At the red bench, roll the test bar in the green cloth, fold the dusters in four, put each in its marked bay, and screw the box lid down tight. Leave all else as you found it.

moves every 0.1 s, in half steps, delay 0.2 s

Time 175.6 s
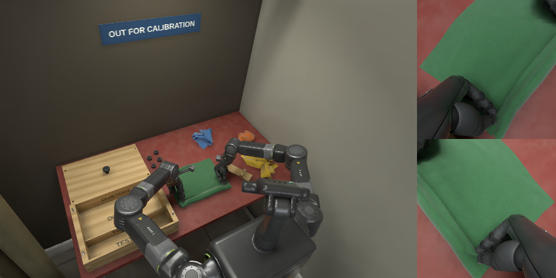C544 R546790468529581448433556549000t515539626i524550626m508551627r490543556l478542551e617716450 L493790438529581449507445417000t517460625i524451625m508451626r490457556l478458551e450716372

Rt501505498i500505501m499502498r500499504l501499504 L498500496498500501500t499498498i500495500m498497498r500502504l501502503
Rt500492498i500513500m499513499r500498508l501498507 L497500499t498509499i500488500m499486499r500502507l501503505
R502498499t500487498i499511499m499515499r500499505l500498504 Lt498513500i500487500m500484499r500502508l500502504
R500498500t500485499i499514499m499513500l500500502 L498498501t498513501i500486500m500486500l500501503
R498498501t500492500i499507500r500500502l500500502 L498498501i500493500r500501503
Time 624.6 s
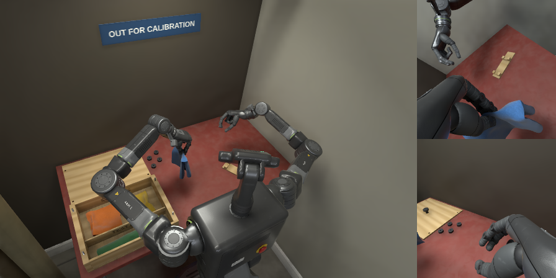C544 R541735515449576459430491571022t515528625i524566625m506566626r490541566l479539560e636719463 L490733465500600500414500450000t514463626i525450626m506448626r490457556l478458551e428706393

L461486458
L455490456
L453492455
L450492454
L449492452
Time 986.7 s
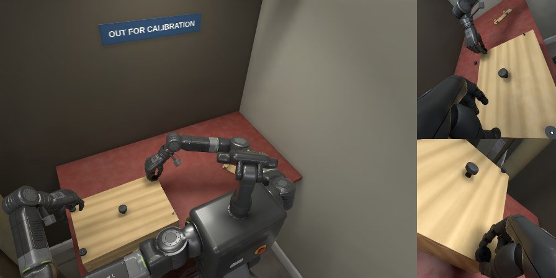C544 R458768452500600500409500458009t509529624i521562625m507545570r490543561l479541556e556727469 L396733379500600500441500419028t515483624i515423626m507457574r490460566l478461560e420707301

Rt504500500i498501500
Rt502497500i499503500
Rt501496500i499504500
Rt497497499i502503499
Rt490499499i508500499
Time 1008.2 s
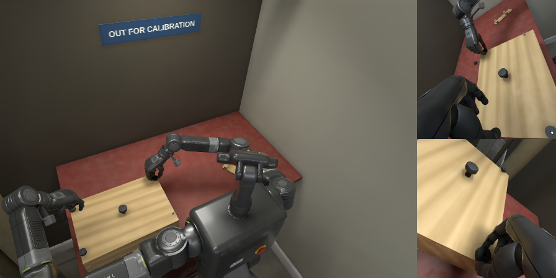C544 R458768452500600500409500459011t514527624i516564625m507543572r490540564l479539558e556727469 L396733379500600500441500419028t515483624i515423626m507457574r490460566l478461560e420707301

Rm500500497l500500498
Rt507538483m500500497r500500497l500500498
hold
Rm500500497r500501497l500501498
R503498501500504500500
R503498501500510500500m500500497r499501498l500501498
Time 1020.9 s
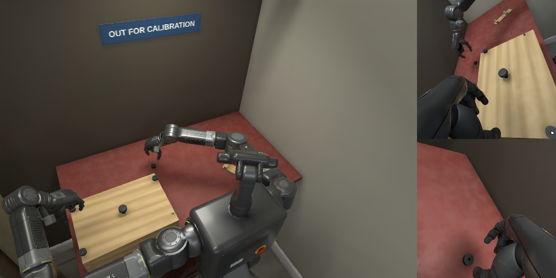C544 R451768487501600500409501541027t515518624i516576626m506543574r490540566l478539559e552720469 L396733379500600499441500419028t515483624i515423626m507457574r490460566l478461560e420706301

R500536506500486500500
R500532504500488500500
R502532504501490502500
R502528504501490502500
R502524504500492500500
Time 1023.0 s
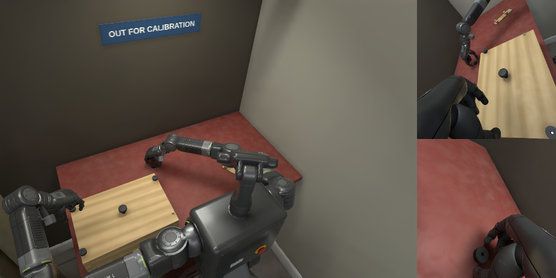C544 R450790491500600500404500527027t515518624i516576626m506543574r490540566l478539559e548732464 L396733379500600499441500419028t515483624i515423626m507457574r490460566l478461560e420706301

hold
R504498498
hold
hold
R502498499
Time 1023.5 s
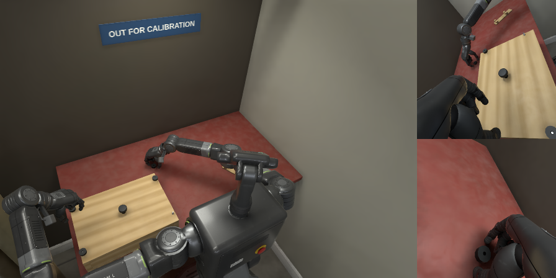C544 R450792491500600500404500527027t515518624i516576626m506543574r490540566l478539559e548733463 L396733379500600499441500419028t515483624i515423626m507457574r490460566l478461560e420706301

Rt500505500i499494500
Rt500511500i499489500
Rt501511500i500488500
Rt500505500i500493499
Rt500503500i500496499
Rt500502499i500495499
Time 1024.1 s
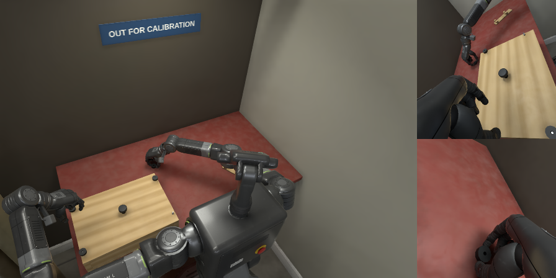C544 R450792491500600500404500527013t515527624i515566626m506543574r490540566l478539559e548733463 L396733379500600499441500419028t515483624i515423626m507457574r490460566l478461560e420706301

Rt501507498i501492498m500500497r500501498l500500498
Rt501511497i502488497r500500497l501500497
Rm500500497r500500497
Rm500500497r500500497l501501498
Rt501511497m500500497r500500497l501500498
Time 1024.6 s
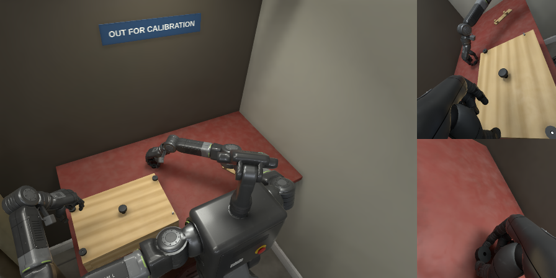C544 R450792491500600500404500527011t515527624i515564625m506544572r490540564l479539557e548733463 L396733379500600499441500419028t515483624i515423626m507457574r490460566l478461560e420706301

Rm500500497r500500497l500500498
hold
R502496499m500500497r500500497l500500498
R503490501
R503484501m500500497r500501498l500501498
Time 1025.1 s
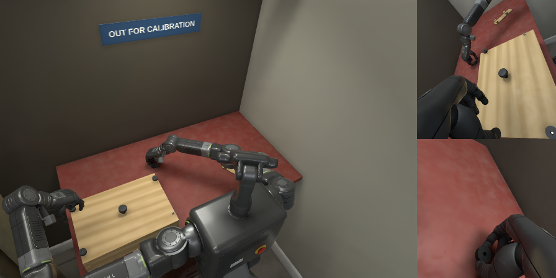C544 R450792491500600500404500527011t515528624i515564625m507544568r490540560l479540554e548733463 L396733379500600499441500419028t515483624i515423626m507457574r490460566l478461560e420706301

R503480501500498500500
R502478499t502511498m500501498r499501499l500501499
R503476501500498500500e498482505
R503474501500498500500m500501498r500501499l500501499
R504472500500498500500
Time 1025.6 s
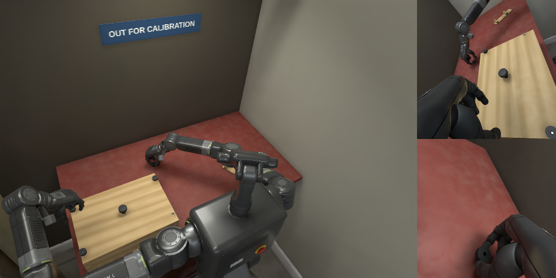C544 R449788491500600500403500526011t515527624i515564625m507544564r490541557l478541552e548732464 L396733379500600499441500419028t515483624i515423626m507457574r490460566l478461560e420706301

R506470498500496500500
R506464500500496500500t501511497r499501499
R507458497500494500500
R510454494498490501500
R512450493498486501500
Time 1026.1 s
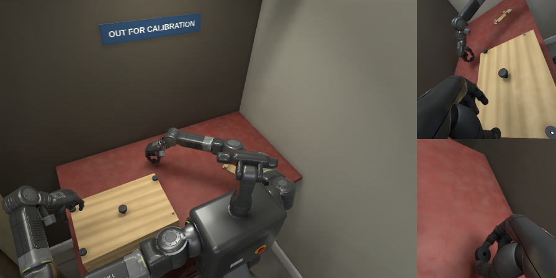C544 R450780491500600500403500523012t515528624i515564625m507545562r490542556l478542551e549728466 L396733379500600499441500419028t515483624i515423626m507457574r490460566l478461560e420706301

R515446489500486500500
R518444486500484500500
R520446481500484500500
R523446477500484500500
R524448468500482500500e519474514
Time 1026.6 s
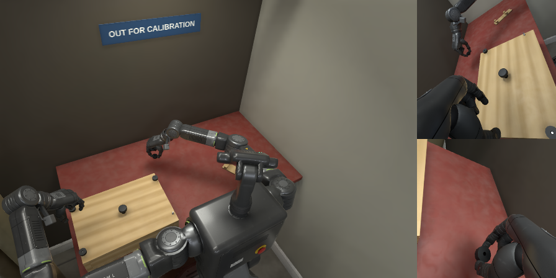C544 R453768488500600500401500511012t515528624i515564625m507545562r490542556l478542551e553723469 L396733379500600499441500419028t515483624i515423626m507457574r490460566l478461560e420706301

R526452463500480500500
R528458453500474500500
R530466446497470499500
R532472441497468499500
R532478437500466500500
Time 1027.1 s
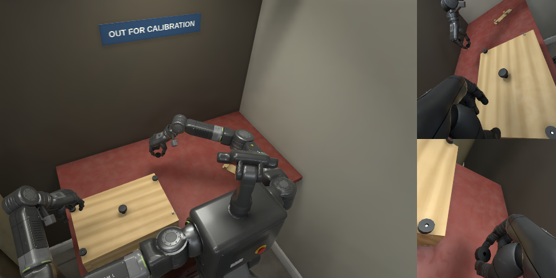C544 R459756479500600501400500492012t515528624i515564625m507545562r490542556l478542551e559718472 L396733379500600500441500419028t515483624i515423626m507457574r490460566l478461560e420706301

R533484430500466500500
R535488424498466501500
R536492420497466499500e512502503
R533494419499466498500
R532496417500466500500
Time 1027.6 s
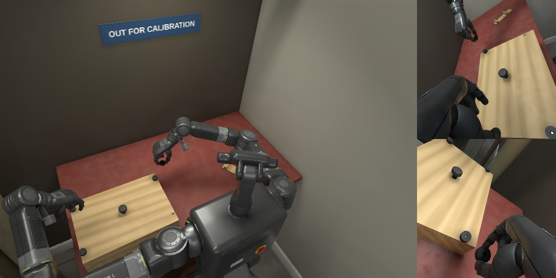C544 R467752461499600500407499463012t515528624i515564625m507545562r490542556l478542551e564719474 L396733379500600499441500419028t515483624i515423626m507457574r490460566l478461560e420706301

R532498415500466500500
R532498417497468499500
R530500418497468499500
R528502423500468500500e488504497
R525502426500468500500e482502494
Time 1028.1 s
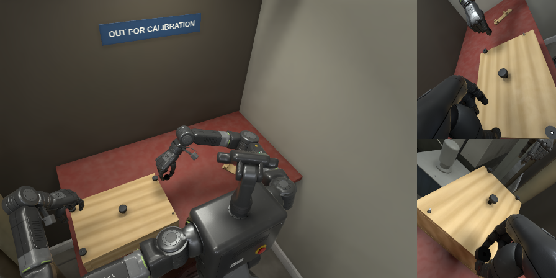C544 R475751439500600500422500437012t515528624i515564625m507545562r490542556l478542551e565721474 L396733379500600500441500419028t515483624i515423626m507457574r490460566l478461560e420706301

R523502432500470500500e480502493
R523504436499470498500
R520506444499472498500
R516506450498474501500
R514506457498478501500
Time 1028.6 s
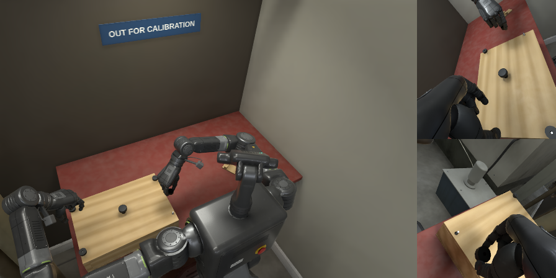C544 R481753421500600500443500418012t515528624i515564625m507545562r490542556l478542551e562722473 L396733379500600500441500419028t515483624i515423626m507457574r490460566l478461560e420707301

R512508462500480500500
R509508470500486500500
R507508475500490500500
R507508482500494500500
R506510484500494500500
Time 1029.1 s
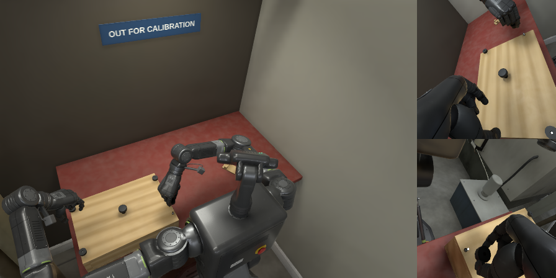C544 R483755411500600500458500409012t515528624i515564625m507545562r490542556l478542551e557725470 L396733379500600500441500419028t515483624i515423626m507457574r490460566l478461560e420707301

R505510485498494501500
R503508488498494501500
R504508490500494500500
R503506492
R502504495500498500500
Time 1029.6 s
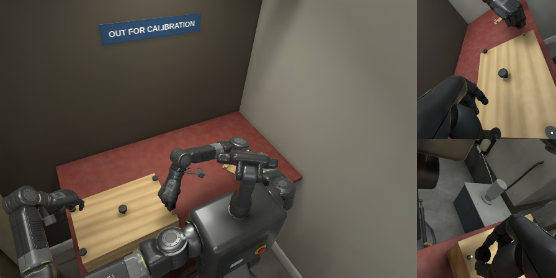C544 R484757407500600500463500407012t515528624i515564625m507545562r490542556l478542551e555727469 L397733379500600500441500419028t515483624i515423626m507457574r490460566l478461560e420707301

hold
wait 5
R502498504
hold
R503498501
hold
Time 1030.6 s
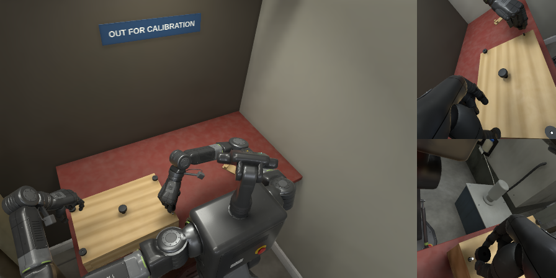C544 R484759406500600500464500407012t515528624i515564625m507545562r490542556l478542551e555728469 L397733379500600500441500419028t515483624i515423626m507457574r490460566l478461560e420707301

hold
R504508500500498500500
R504518500
R504522500
R503518501
R503516501
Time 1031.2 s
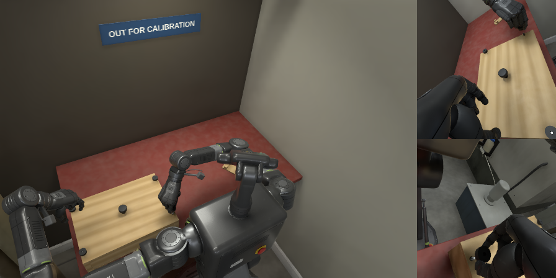C544 R484760406500600500465500406012t515528624i515564625m507545562r490542556l478542551e555729469 L396733379500600500441500419028t515483624i515423626m507457574r490460566l478461560e420707301

R502512499
R502506499
hold
hold
hold
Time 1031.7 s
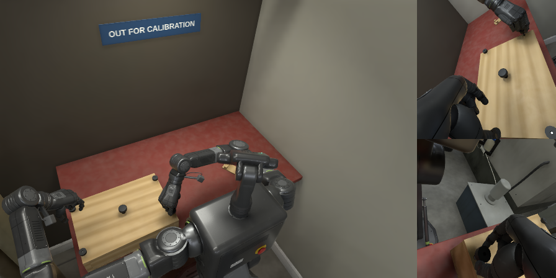C544 R484764406500600500465500406012t515528624i515564625m507545562r490542556l478542551e556731468 L397733379500600500441500419028t515483624i515423626m507457574r490460566l478461560e420707301

R501500502
R502502504
hold
R503502501
R502504499
R502504499
R503504501
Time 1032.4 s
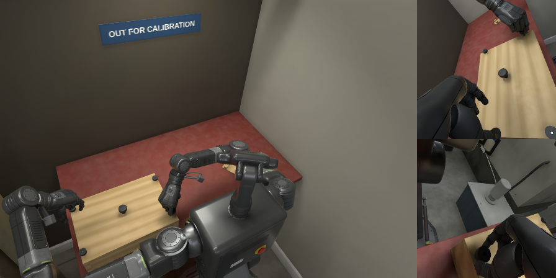C544 R484765407500600500465500406012t515528624i515564625m507545562r490542556l478542551e556731468 L397733379500600500441500419028t515483624i515423626m507457574r490460566l478461560e420707301

hold
R503502501
R502504499
hold
R502502499
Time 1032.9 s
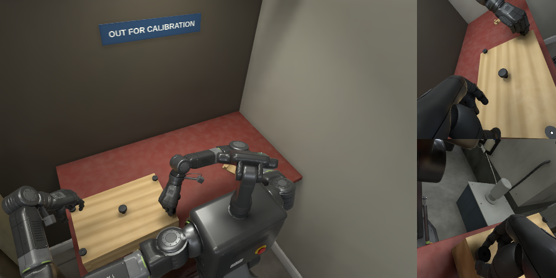C544 R484766407500600500465500406012t515528624i515564625m507545562r490542556l478542551e556732468 L397733379500600500441500419028t515483624i515423626m507457574r490460566l478461560e420707301

R503502501
R503502501
hold
hold
hold
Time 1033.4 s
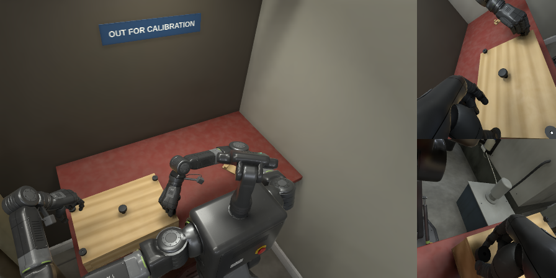C544 R484768407500600500465500406012t515528624i515564625m507545562r490542556l478542551e556733468 L396733379500600500441500419028t515483624i515423626m507457574r490460566l478461560e420707301

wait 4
Rt501512497
Rt500501499i500499499m500500502r500500501l500500501
Rt500495500i500505500r500499502l500499502
Rt496496500i503504500m500500503r500499503
Rt490499500i509501500l501499502
Rt486504500i514496500m500499502r500500502l501500502
Rt486507500i513493500m500499502
Rt494508500i507492500m500500502r500500501
Rt502510500i499490499r500500501l500500501
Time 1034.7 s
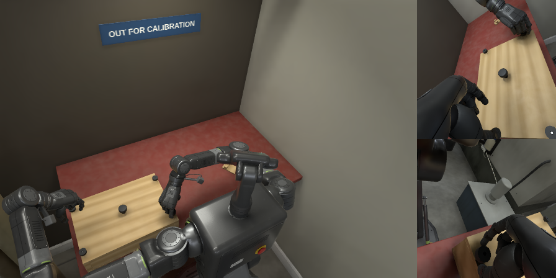C544 R484767407500600500465500406015t506525624i524567625m507545566r490541559l478541554e556733468 L397733379500600500441500419028t515483624i515423626m507457574r490460566l478461560e420707301

Rt509512499i494488497
Rt510512498i493488496m500500501r500500501
Rt511507499i494491497
Ri494491497
Rt511507498i493491496l501500501
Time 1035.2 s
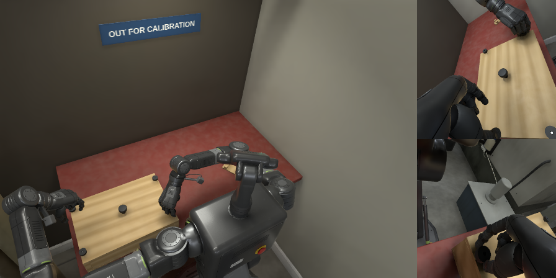C544 R484768407500600500465500406002t502534624i530558625m507544568r490541561l478541555e556733468 L397733379500600500441500419028t515483624i515423626m507457574r490460566l478461560e420707301

Rt512508498i493491496
Rt513509497i493491496r500500501
R501498502t513510497i493490496
Rt512512496i494489496
Rt510513496m500500501
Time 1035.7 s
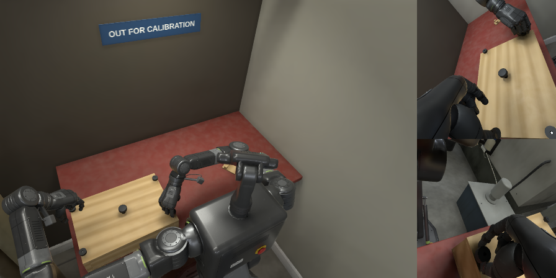C544 R484768407500600500465500406008t506530624i523562626m507544568r490541562l479541556e556733468 L397733379500600500441500419028t515483624i515423626m507457574r490460566l478461560e420707301

Rt508514496
Rt503499500i499502500
Rt502496500i499504500
Rt500496500i500504500
Rt493498500i506502500
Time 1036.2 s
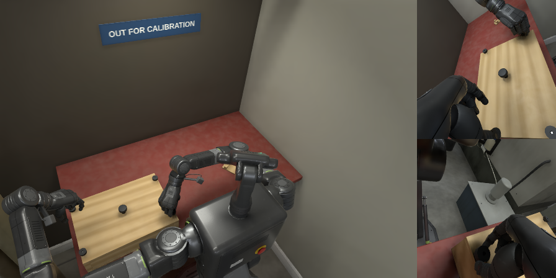C544 R484768407500600500465500406013t516527624i515565626m507544569r490541562l479541556e556733468 L396733379500600500441500419028t515483624i515423626m507457574r490460566l478461560e420707301

Rt486503500i512498500
Rt484507500i515493500
Rt489509499i510492499
Rt498510499i502491498
Rt506512499i495489497
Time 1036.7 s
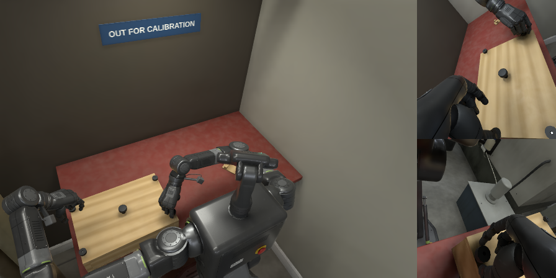C544 R484767407500600500465500406014t503526625i527566626m507544569r490541562l479541556e556733468 L397733379500600500441500419028t515483624i515423626m507457574r490460566l478461560e420707301

Rt510512499i493487497
Rt511507500i494490498
Rt511507499i494490497
Rt512507499
Rt512508498i493490496
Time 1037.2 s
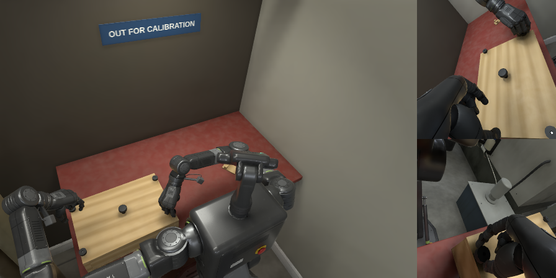C544 R484767407500600500465500406003t501534624i529559626m507544569r490541562l479541556e556733468 L397733379500600500441500419028t515483624i515423626m507457574r490460566l478461560e420707301

Rt513509497i493490495
Rt513510496i493489495
Rt512511496i494488495
Rt511512496
Ri498487496
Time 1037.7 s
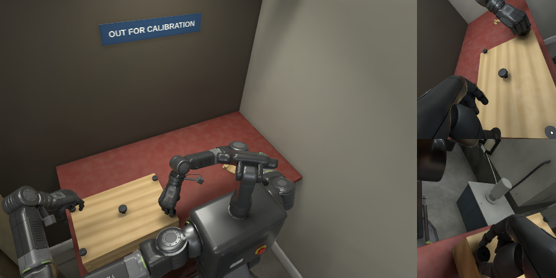C544 R484767407500600500465500406009t509529624i521563626m507544569r490541562l479541556e556733468 L397733379500600500441500419028t515483624i515423626m507457574r490460566l478461560e420707301

Rt503499500i498501500
Rt502496500i499504500
Rt501495500i500504500
Rt496497500i504502500
Rt488501500i510499500
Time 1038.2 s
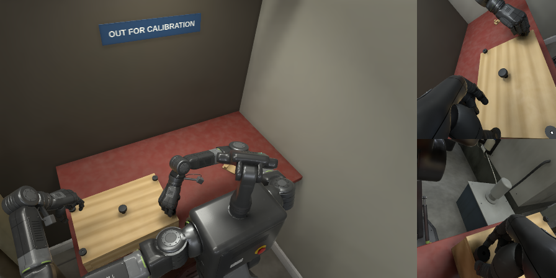C544 R484768407500600500465500406014t516526624i515566626m507544569r490541562l479541556e556733468 L396733379500600500441500419028t515483624i515423626m507457574r490460566l478461560e420707301

Rt484505500i515495500
Rt485508500i513493500
Rt494509500i506492499
Rt503511499i497489498
Rt510513499i493487497
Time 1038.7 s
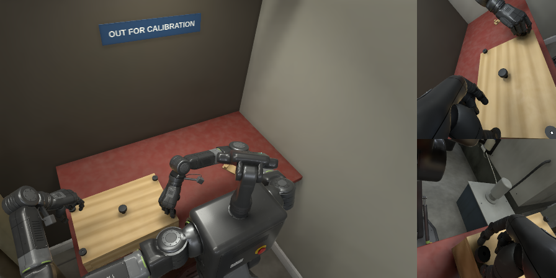C544 R484767407500600500465500406011t501528624i530564626m507544569r490541562l479541556e556733468 L396733379500600500441500419028t515483624i515423626m507457574r490460566l478461560e420707301

Rt511508499
Ri494491497
Rt511506499
Rt511507498i493492496
Rt512508498i493491496
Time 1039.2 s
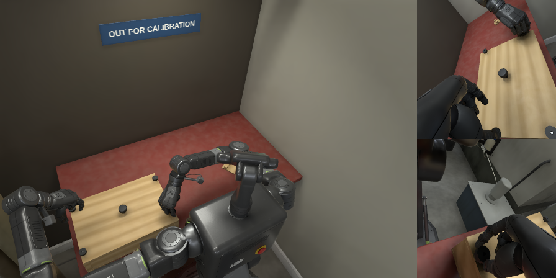C544 R484767407500600500465500406002t502534624i529558626m507544569r490541562l479541556e556733468 L397733379500600500441500419028t515483624i515423626m507457574r490460566l478461560e420707301

R503500501t513509497i493491496
Rt512510497i493490496
Rt512512496
Ri497488496
Rt504500500i498501500
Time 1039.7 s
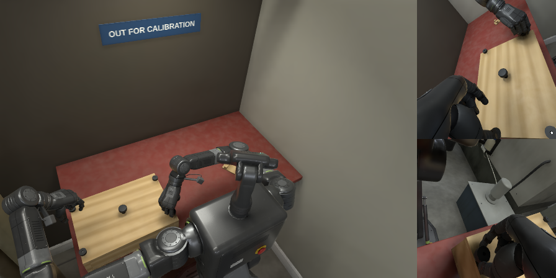C544 R484767407500600500465500406010t510529625i520563626m507544569r490541562l479541556e556733468 L397733379500600500441500419028t515483624i515423626m507457574r490460566l478461560e420707301

Rt503497500i499503500
Rt502496500i499505500
Rt499497499i501503499
Rt491499500i507501500
Rt485503500i514497500
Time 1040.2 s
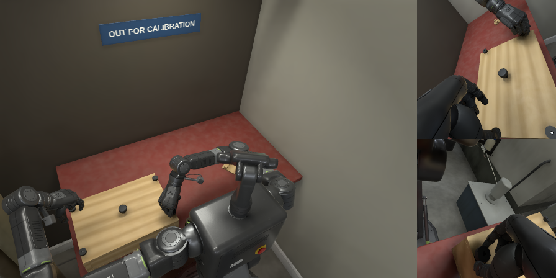C544 R484768407500600500465500406015t517525625i515567626m507544569r490541562l479541556e556733468 L397733379500600500441500419028t515483624i515423626m507457574r490460566l478461560e420707301

Rt484507500i515493500
Rt491509499i509492499
Rt500510500i500490499
Rt507512499i494488498
Rt510512499i493488497
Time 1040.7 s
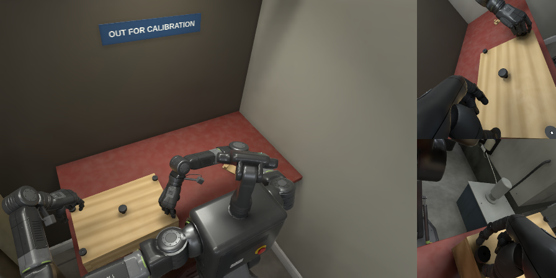C544 R484768407500600500465500406009t499530624i531562625m507544569r490541562l479541556e556733468 L396733379500600500441500419028t515483624i515423626m507457574r490460566l478461560e420707301

Rt510507499i494491497
Rt510507499
Rt511507498i494491496
Rt512508498i493491496
Rt513509497i493491496
